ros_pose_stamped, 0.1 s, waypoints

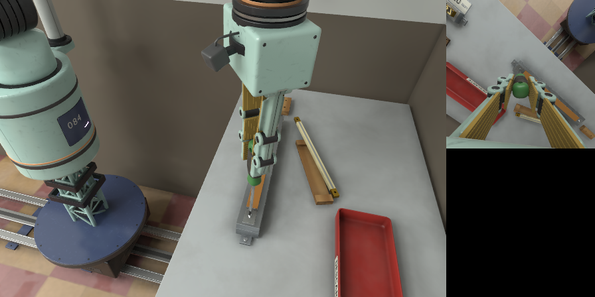R 766 -256 224, 0 0 -100, -56 83 0, 32. Camera 815 -641 600, -20 70 -68, 96 27 -1
pose: {position: {x: 0.7660, y: -0.2558, z: 0.2241}, orientation: {x: -0.290, y: 0.957, z: -0.001, w: 0.001}}
gripper: {position: 0.0322}

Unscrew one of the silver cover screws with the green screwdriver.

pose: {position: {x: 0.7674, y: -0.2554, z: 0.2240}, orientation: {x: -0.032, y: 0.999, z: -0.001, w: 0.000}}
gripper: {position: 0.0002}
